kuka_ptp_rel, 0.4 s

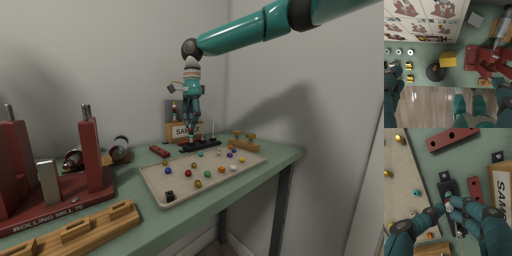R joints 129 81 -102 96 107 -78 50, 542 -305 878, 1 1 -100, 98 -19 1, 4, tips 0 -12 145, 12 10 146, -12 10 146. L joints 151 73 -97 90 -60 100 -43, 509 225 1079, 0 0 -100, 0 -100 0, 126, tips 0 75 145, 12 -74 147, -12 -74 147. Torso joints 367. Base. Head -34 10. Camera 170 -52 945, 81 -55 -18, -56 -83 0

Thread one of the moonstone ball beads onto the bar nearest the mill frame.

R: GRIP(10.5)
R: SET_thumb({thumb_x 0.0, thumb_y -7.4, thumb_z 1.9})
R: SET_index({index_x 0.0, index_y 5.6, index_z 0.9})
R: SET_middle({middle_x 0.0, middle_y 6.5, middle_z 0.4})
